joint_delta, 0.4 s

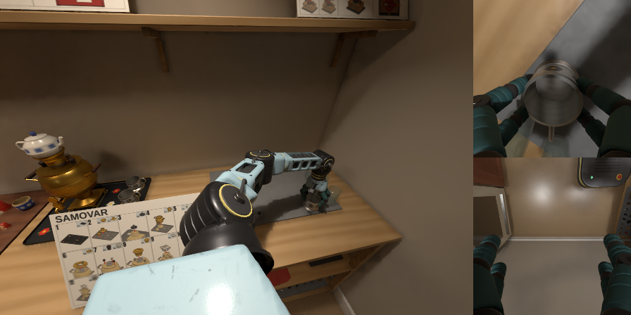R joints 25 128 -16 103 -54 95 90, 331 -478 1208, 0 0 -100, 0 100 0, 112, tips 19 -66 131, 19 66 131, -19 66 131, -19 -66 131. L joints 53 57 -57 54 -100 76 122, 529 492 859, 8 -9 -99, -63 77 -12, 50, tips 19 33 130, 19 -33 131, -19 -33 131, -19 32 131. Torso joints 742. Base. Head 78 36. Camera 71 86 1458, 17 79 -59, 98 -21 0

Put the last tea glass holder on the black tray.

R500500500500500500500500 L521528507545502538522485t500485498i500524494m500523494r500477494 B500500500
